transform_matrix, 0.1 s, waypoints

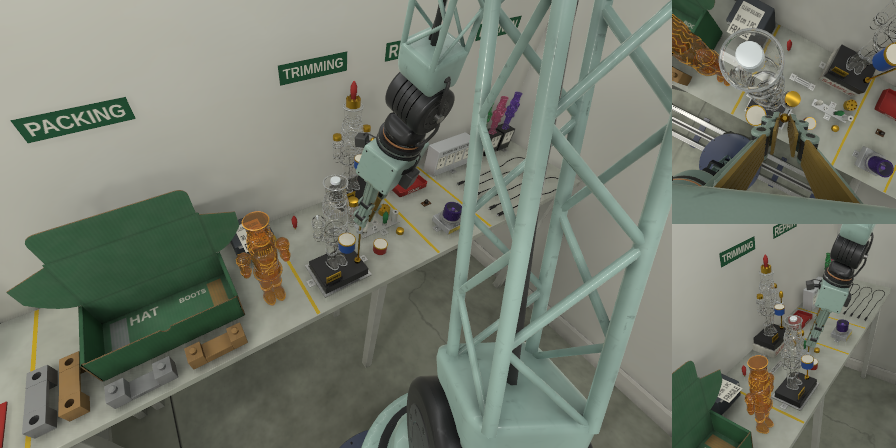R 519 -196 987, 24 8 -97, 32 -95 0, 16. Camera 49 169 1566, 60 -36 -72, -51 -86 0
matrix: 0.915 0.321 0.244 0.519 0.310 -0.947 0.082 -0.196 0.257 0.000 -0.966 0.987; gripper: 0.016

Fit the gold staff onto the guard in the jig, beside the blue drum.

matrix: 0.917 0.318 0.241 0.520 0.307 -0.948 0.081 -0.196 0.254 -0.001 -0.967 0.987; gripper: 0.027
